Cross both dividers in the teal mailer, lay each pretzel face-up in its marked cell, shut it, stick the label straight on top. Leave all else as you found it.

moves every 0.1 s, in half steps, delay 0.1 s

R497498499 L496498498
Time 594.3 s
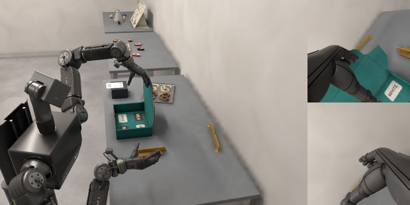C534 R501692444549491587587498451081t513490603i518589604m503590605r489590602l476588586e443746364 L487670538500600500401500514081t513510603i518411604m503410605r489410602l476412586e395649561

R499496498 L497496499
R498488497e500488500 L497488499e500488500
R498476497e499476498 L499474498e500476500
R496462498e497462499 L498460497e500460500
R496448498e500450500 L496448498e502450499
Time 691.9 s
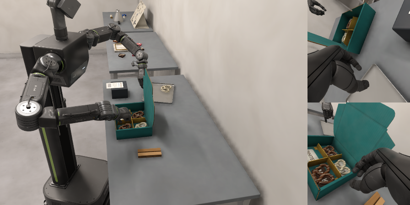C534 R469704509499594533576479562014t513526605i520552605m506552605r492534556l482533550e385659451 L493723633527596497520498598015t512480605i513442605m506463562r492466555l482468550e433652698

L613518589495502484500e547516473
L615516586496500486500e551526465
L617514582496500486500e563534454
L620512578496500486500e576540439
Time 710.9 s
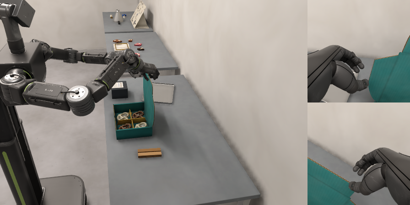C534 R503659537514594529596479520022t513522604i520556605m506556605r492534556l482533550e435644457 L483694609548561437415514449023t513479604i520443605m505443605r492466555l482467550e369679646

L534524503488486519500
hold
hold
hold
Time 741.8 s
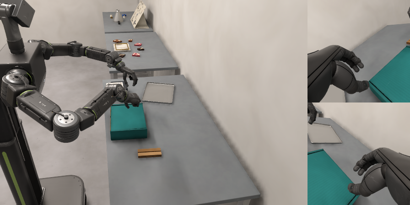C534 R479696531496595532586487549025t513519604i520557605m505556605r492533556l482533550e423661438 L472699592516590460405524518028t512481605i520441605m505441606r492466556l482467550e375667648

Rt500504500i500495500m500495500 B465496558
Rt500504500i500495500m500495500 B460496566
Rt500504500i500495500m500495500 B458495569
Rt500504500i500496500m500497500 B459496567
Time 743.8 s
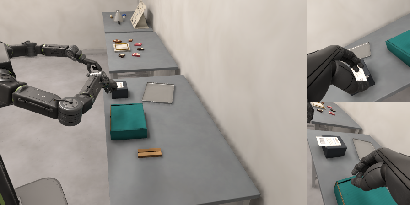C534 R444698566480594529565490575004t512531604i520547605m505547605r492533556l482533550e421661461 L414699624529592475405524478028t512481605i520441605m505441606r492466556l482467550e305667643

R610548419508504525500 L524520486544436488500
R608548419507504519500 L516544488544442476500
R602546417505502513500 L504574495542458461500
R598544415505500509500 L496596505540480449500
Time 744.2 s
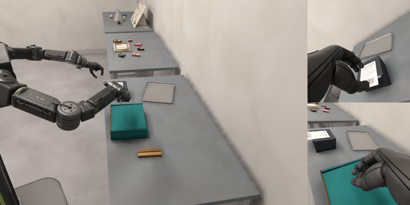C534 R462706553465588534568499573004t512531604i520547605m505547605r492533556l482533550e419665459 L419701623535593508418535455028t512481605i520441605m505441606r492466556l482467550e314674639

R596544411503500505500 L491600519536510447500e446576471
R589540415502500503500 L491590536531536450500e431550485
R563530438 L492566553526556462500
L493548564520564474500
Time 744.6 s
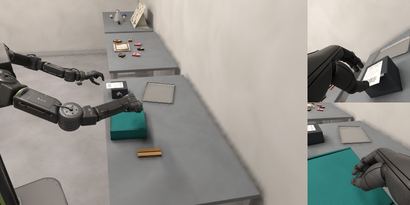C534 R479713539461585536568500573004t512531604i520547605m505547605r492533556l482533550e419668464 L420714626559576527434565462028t512481605i520441605m505441606r492466556l482467550e308686633

L491534552512550488500
hold
L493512511503512501500
hold
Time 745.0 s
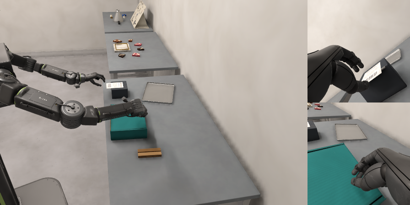C534 R483715535461585536568500573004t512531604i520547605m505547605r492533556l482533550e420669467 L420720634573567514434574487028t512481605i520441605m505441606r492466556l482467550e300689633

hold
L498498501
hold
hold
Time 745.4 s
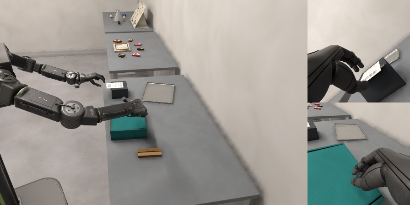C534 R483715535461585536568500573004t512531604i520547605m505547605r492533556l482533550e420669467 L420721634573567513434574489028t512481605i520441605m505441606r492466556l482467550e300689633

hold
hold
L498498501
hold
hold
L497498499
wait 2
L516510504
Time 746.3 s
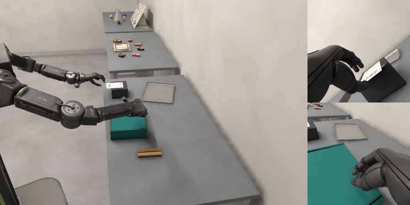C534 R483715535461585536568500573004t512531604i520547605m505547605r492533556l482533550e420669467 L419721635573567513434574489028t512481605i520441605m505441606r492466556l482467550e300689633

L537522511
L552530514e557530467
R497498499 L551530512498498501500e557528467
L536520507
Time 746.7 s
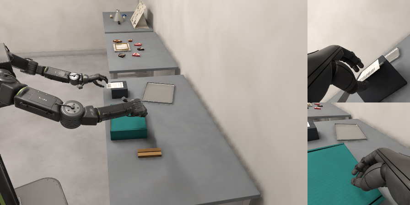C534 R483715535461585536568500573004t512531604i520547605m505547605r492533556l482533550e420669467 L425724636573567513434574489028t512481605i520441605m505441606r492466556l482467550e304692630

hold
hold
hold
hold
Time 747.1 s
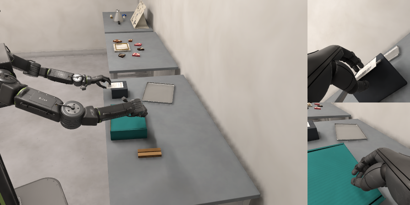C534 R483715535461585536568500573004t512531604i520547605m505547605r492533556l482533550e420669467 L429726637573567513434574488028t512481605i520441605m505441606r492466556l482467550e309694627

hold
Lt500494500i500504500m500506500
hold
Lt500494500i500504500m500506499
Lt500495500i500504500m500506499
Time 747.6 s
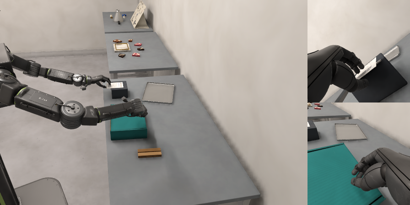C534 R483715535461585536568500573004t512531604i520547605m505547605r492533556l482533550e420669467 L429726637573567513434574487019t512476605i520444605m505445606r492466556l482467550e309694627

Lt500495500i500504500m500506500
Lt500495500i500504500
Lt500495500i500505500m500505500
Lt500495500i500505500m500505500
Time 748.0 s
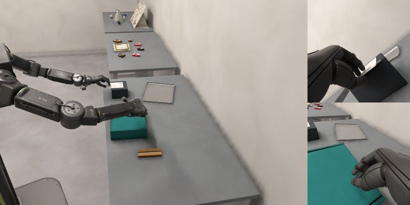C534 R483715535461585536568500573004t512531604i520547605m505547605r492533556l482533550e420669467 L429726637573567513434574488009t512471605i520448605m505451606r492466556l482467550e309694627

Lt500494499i500505500m500501499
Lt500498499i500505500
Li500505500
Lt501495499i500502499m500504499
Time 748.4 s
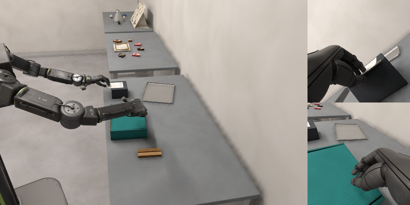C534 R483715535461585536568500573004t512531604i520547605m505547605r492533556l482533550e420669467 L429726637573567513434574488005t512469605i520453606m505451605r492466556l482467550e309694627

Lt501489497i499503498m500506498r500500498l501500499
Ll501500498
L495488499t501490497r500500497
L487468498t501493498m500507497l500500498
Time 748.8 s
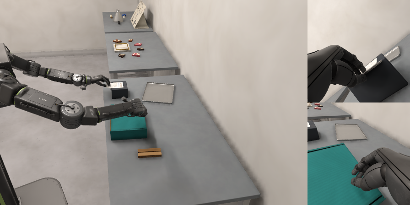C534 R483715535461585536568500573004t512531604i520547605m505547605r492533556l482533550e420669467 L429726637573567513434574488002t513467604i520453605m505452606r492466554l482467549e309694627

L477442497t501494498i499505498m499508497r500500498l500500498
L467416496t501494498i499506498m499507497r500500498
L462396494t501493497r500500498l500500498
L462388494t501492497i499505498r500500498
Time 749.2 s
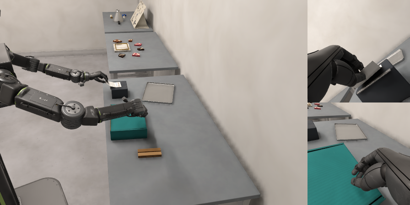C534 R483715535461585536568501573004t512531604i520547605m505547605r492533556l482533550e420669467 L426717637573567513434574488000t513465604i520455605m505456604r492466552l482467547e306689632

L470406497r500500498l501499498e477424544
L482440497r500500498
Lr500499498l500499498
hold
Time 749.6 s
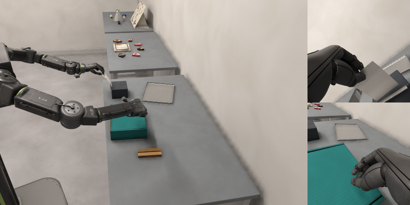C534 R483715535461585536568501573004t512531604i520547605m505547605r492533556l482533550e420669467 L422703636573567513434574487000t513465604i520455604m505456604r492466549l482466545e302676640

hold
hold
L517484458502502499500t500492497r500499499l500499499
L535472417
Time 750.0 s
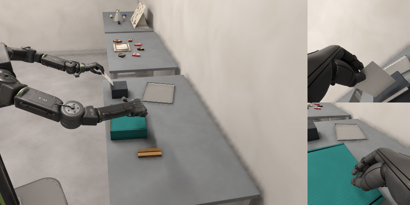C534 R483715535461585536568500573004t512531604i520547605m505547605r492533556l482533550e420669467 L421703636573567513434574487000t513465604i520455604m505456604r492466548l482465543e301675640

L553464381504504500500
L561466367e592498479
L564472363503504501500e600502469
L565478365503504501500e601508459
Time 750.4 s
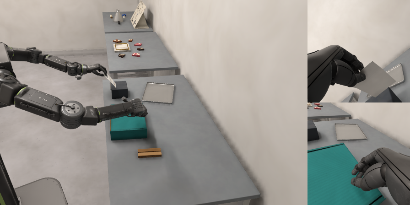C534 R483715535461585536568501573004t512531604i520547605m505547605r492533556l482533550e420669467 L430698618573567513434574490000t512465604i520455604m505456604r492465547l482465543e311675639

L567486366e606514447
L568494367502504499500e606516436
L570500366502504499500e604518425
L571506368502506499500e601518415
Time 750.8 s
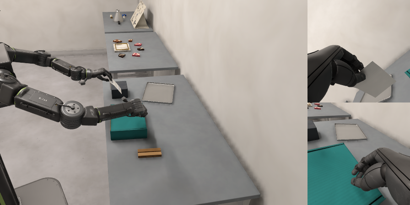C534 R483715535461585536568501573004t512531604i520547605m505547605r492533556l482533550e420669467 L442696597573567513434574492000t512465604i520455604m505456604r492465547l482465543e328677631

L572512370e596518407
L572518370501504502500e591516398
L571524372501504502500e587514387
L571530372501504502500m500506497r499499499e579512377
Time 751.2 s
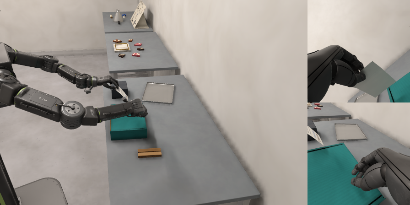C534 R483715535461585536568500573004t512531604i520547605m505547605r492533556l482533550e420669467 L454698576573567511433574494000t512465604i520455604m505456604r492465547l482465543e343680617

L571534375e571510368
L567536382500504500500e563504366
L546526415
L524514454
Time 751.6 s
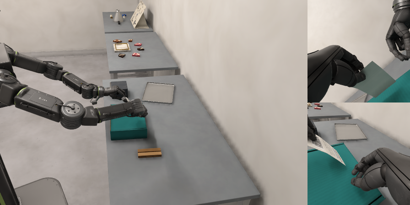C534 R483715535461585536568500573004t512531604i520547605m505547605r492533556l482533550e420669467 L466704556573568510433574496000t512465604i520455604m505456604r491464547l482464543e356682597

hold
hold
hold
hold
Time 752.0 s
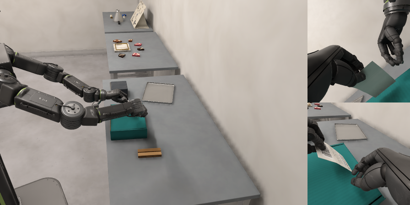C534 R483715535461585536568500573004t512531604i520547605m505547605r492533556l482533550e420669467 L468705552573567510433574496000t512465604i520455604m505456604r491464547l481464543e358682590

L497514499500502500500
L497530499
L488540500501502502500t500493498
R494498506 L478540499
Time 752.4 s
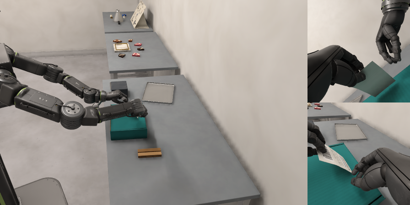C534 R483715535461585536568500573004t512531604i520547605m505547605r492533556l482533550e420669467 L468708552573568509432574497000t512465604i520455604m505456604r491464547l481464543e358682589

R488508528 L471538498
R481518555502498499500 L468540498
R477528576 L470542497
R476532586 L471544498
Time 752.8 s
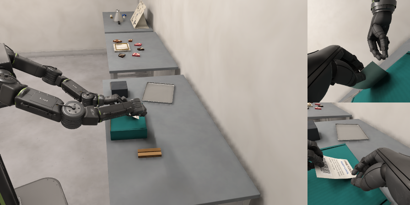C534 R482717540461585536568500573004t512531604i520547605m505547605r492533556l482533550e420670469 L464715551573568509432573497000t512465604i520455604m505456604r491464547l481464543e356686589

R477536576 L476544498
R480536560 L478542499e490516492
R486536536 L486530499e495508491
R492532518 Le499502494
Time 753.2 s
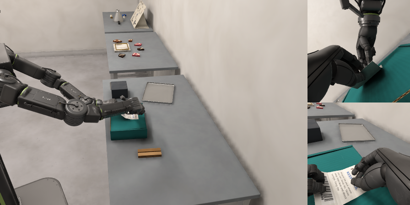C534 R479723552461584536567500574004t512531604i520547605m505547605r492533556l482533550e420673478 L461722551573568509432573497000t512465604i520455604m505456604r491464547l481464543e353690589

R495522507
hold
hold
R495502499
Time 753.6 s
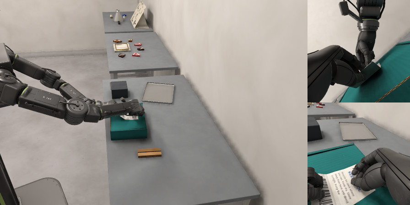C534 R479726553461584537568499574003t512531604i520547605m505546605r492533556l482533550e419674481 L460723551573568509432573497000t512465604i520455604m505456604r491464547l481464543e353691588

hold
Rm500501501
Lt500496498i500502499m500503498
Rm500502501 Lt499500500i500500501m500501500
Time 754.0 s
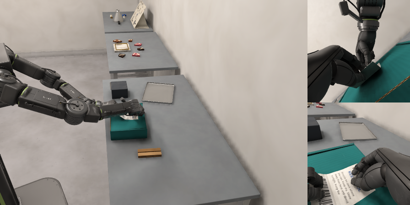C534 R479726553461585537568499574003t512531604i520547605m505546605r492533556l482533550e419674482 L460723551573568509432573497000t512465604i520455604m505456604r491464547l481464543e353691588

Lt500501500i500499500m500499500
Lt500502500i500498500m500498500
Lt500502500i500497500m500497500
Lt500503500i500496500m500497500
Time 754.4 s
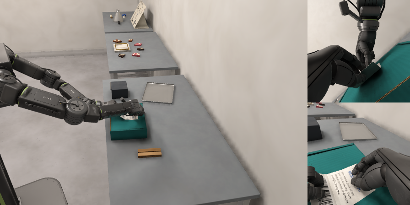C534 R479726553461585537568499574003t512531604i520547605m505547605r492533556l482533550e419674481 L460723551573568509432573497000t512467604i520454605m505455604r491464547l481464543e353691588

Lt500510500i500491500m500491500r500501503l500501503
Rm501502502 Lt500512500i500493500
Lt500512500m500493501r500502506l500501503
Lt500509500r500501503l501502504
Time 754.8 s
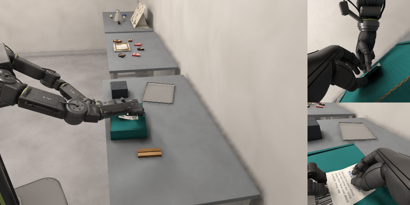C534 R479726553461585537568499574003t512531604i520547605m506546605r492533556l482533550e419674481 L461723551573568509432573497017t513476604i520446605m505447604r491465549l481465545e353691588

R496504500m500503502 L493498500i500499501l501501503
R496506500 L483498498r500500502
R495508499m500504502 L470498497t499502500l500500501
Rm500505502 L460498495t500497500l500500501
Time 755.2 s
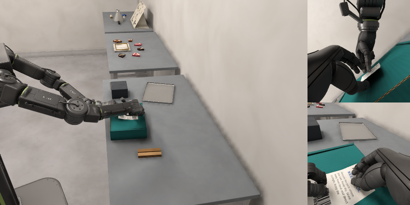C534 R479726553461585537568499574003t512531604i520547605m506545605r492533556l482533550e419674482 L459723551573568509432573497025t513482604i520445606m505445605r491466553l482467548e352691589

L448500494t500495501r500500502l500500501
Rm499505503 L430500492e468520540
L413504490t500497500l501500501e457524546
Rm499506503 L401508489e452528544
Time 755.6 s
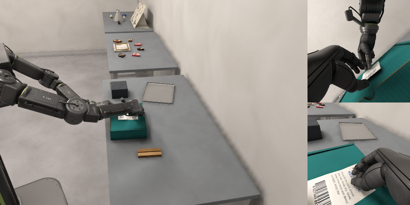C534 R479726553461584537568499574003t512531604i520547605m505546604r492533556l482533550e419674482 L451723549573568509432573497021t513478605i520445606m505445605r491466555l482467549e348694593

Rm500506503 L411530490e453532530
L439558494e462532506
Rm500506504 L474574499e479526484
Rm500506504 L504568502e495516473
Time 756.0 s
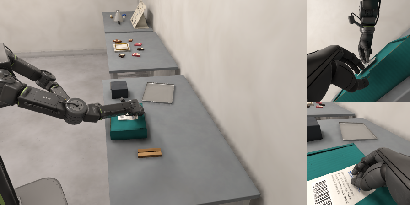C534 R478726553461585537568499574003t512531604i520547605m505546604r492533556l482533550e419675482 L438727548573568509432573497020t513477604i520445606m505445605r491466555l482467550e341698599

L514548504
Rm500507504 L512526505
hold
hold
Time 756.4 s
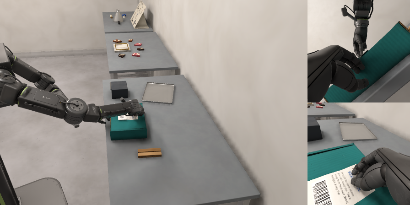C534 R479726553461585537568499574003t512531604i520547605m505546605r492533556l482533550e419674482 L439737549573568509432573497020t513477604i520445606m505445605r491466555l482467550e340700595

Rm500508504
R497508499
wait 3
Rm500509504
Rm500509505 L503500501
Rm500510505
hold
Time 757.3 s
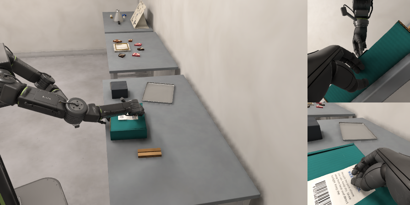C534 R479726553461585537568499574003t512531604i520547605m505546605r492533556l482533550e419674483 L439737549573568509432573497020t513477604i520445606m505445605r491466555l482467550e340701595

Lm500499500
hold
Rm501511504
Lm501498500
R495508499
R483508498m500511505
R468508498e497504455 L498500501m500498501
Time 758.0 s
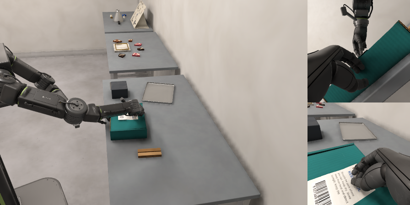C534 R479726553461585537568499574003t512531604i520547605m505546605r492533556l482533550e419674482 L440737549573568509432573497020t513477604i520445606m506445605r491466555l482467550e341700595

R451508496
R441510495
R439512494 Lm500498501
R440512496m500502502 L499500503
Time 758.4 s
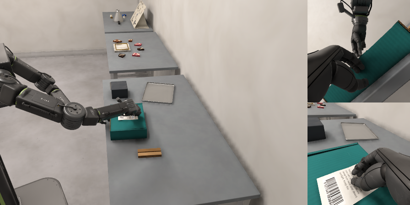C534 R473726553462585537568498573007t512531604i520547605m506554608r492533556l482533550e419675474 L440737548573568509432573497020t513477604i520445606m506444605r491466555l482467550e341701595

R440514496m500498501
R436516498m500491499 L502502503500500500500
R434518499m500485497 Lm500494502
R436518498m500481496 Li501497500m500492503
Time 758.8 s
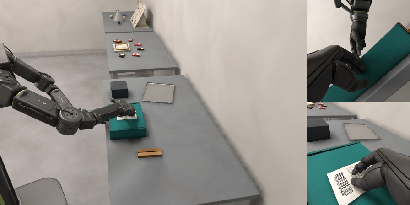C534 R465725551463585538569497573012t512531604i520547605m507565610r492533556l482533550e417674465 L439736548573567509432574497017t513477604i519446605m505449604r491466555l482467550e340701595

R446516495m498480494 Lm500492503
R452512493m499485495 Lm500491503
R465500495m499488496 L504502502m500491503
R487484501
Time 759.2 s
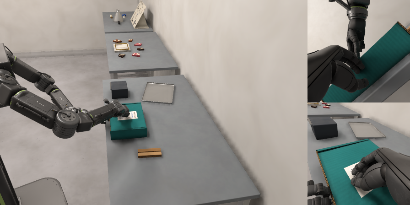C534 R457727551462585537568499573002t512531604i520547605m505543604r492533556l482533550e416675459 L439737549573568509432574497020t513477604i520444605m505445605r491466555l482467550e340701595

R533476518m499498500 Li500501500m500494502
R581474536m500504501
R609486547m500507502 Lm500499500
R616496552 Lm500501499
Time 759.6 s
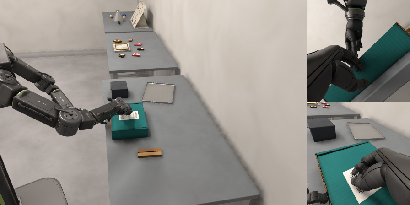C534 R464724553461585536568500574001t512531604i520547605m505542604r492533556l482533550e417674462 L440737549573568509432573497023t513477604i520444605m505439607r491466555l482467550e340701595

R591508541 Lm500504499
R552518525 Lm500505499
R503520510 Lm500504499
R459514496e497510455
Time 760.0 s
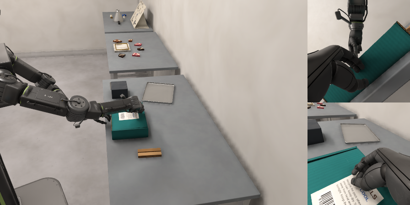C534 R478726560460584536567500574003t512531604i520547605m505547605r492533556l482533550e419674486 L440737549573568509432573497021t513477604i520445605m505443606r491466555l482467550e340701595

R424510489
R401510486m500502501
R392510486
R391508487m501502502
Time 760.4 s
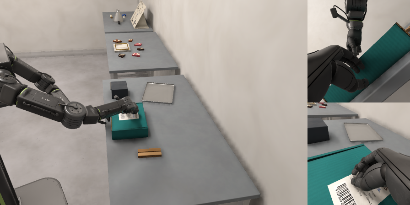C534 R468727559462585537568499573003t512531604i520547605m505546604r492533556l482533550e418675476 L440737548573568509432573497020t513477604i520445605m505444605r491466555l482467550e340701595

R408502489
R439490494m501503503
R495482487
R560476472
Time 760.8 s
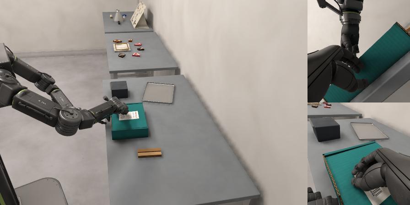C534 R455726557462585536568499573004t512531604i520547605m506548606r492533556l482533550e417674463 L440737549573568509432573497020t513477604i520445605m505444605r491466555l482467550e340701595

R613480455m499499499
R643492444
R621506450
R576518467
